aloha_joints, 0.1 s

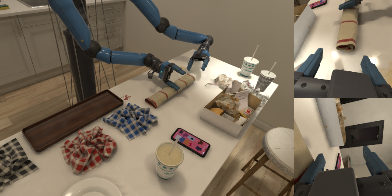R joints -45 20 68 -83 -45 -4, 640 120 1022, 99 -1 -11, 11 0 99, 93. L joints 36 40 45 56 -104 -135, 595 374 983, 24 -82 -52, -91 0 -42, 94. Torso joints 753. Base. Camera 1044 -642 1560, -49 61 -63, 73 68 9
[0.637, 0.698, 0.788, 0.975, -1.822, -2.350, 1.00, -0.783, 0.356, 1.191, -1.443, -0.793, -0.074, 0.99, 0.753, 0.000, 0.000, 0.000]

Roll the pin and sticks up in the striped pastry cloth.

[0.637, 0.702, 0.779, 0.975, -1.820, -2.352, 1.00, -0.774, 0.370, 1.165, -1.453, -0.782, -0.060, 1.00, 0.753, 0.000, 0.000, 0.000]
